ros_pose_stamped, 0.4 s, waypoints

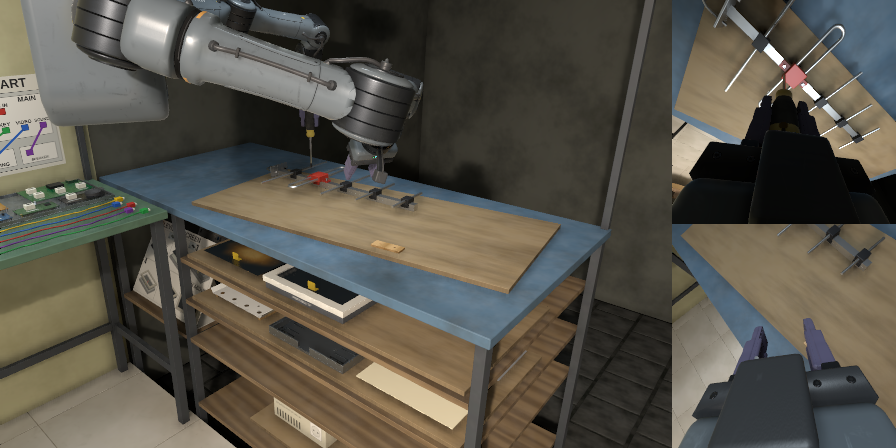R 501 91 211, 0 71 -71, 100 0 0, 50. L 534 629 220, 0 -2 -100, 90 -43 1, 33. Base. Camera 66 -1032 568, 29 88 -38, 95 -32 0
right_pose: {position: {x: 0.5011, y: 0.0913, z: 0.2111}, orientation: {x: -0.654, y: -0.652, z: -0.272, w: 0.270}}
right_gripper: {position: 0.0503}
left_pose: {position: {x: 0.5335, y: 0.6285, z: 0.2198}, orientation: {x: 0.844, y: 0.536, z: -0.008, w: 0.009}}
left_gripper: {position: 0.0327}
base: {forward: 0.0000, left: 0.0000, turn_left: 0.000}

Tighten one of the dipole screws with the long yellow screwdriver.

right_pose: {position: {x: 0.5009, y: 0.0912, z: 0.2114}, orientation: {x: -0.655, y: -0.651, z: -0.273, w: 0.269}}
left_pose: {position: {x: 0.5356, y: 0.6366, z: 0.2079}, orientation: {x: 0.831, y: 0.556, z: -0.003, w: 0.002}}
left_gripper: {position: 0.0232}
base: {forward: -0.0001, left: 0.0001, turn_left: 0.000}
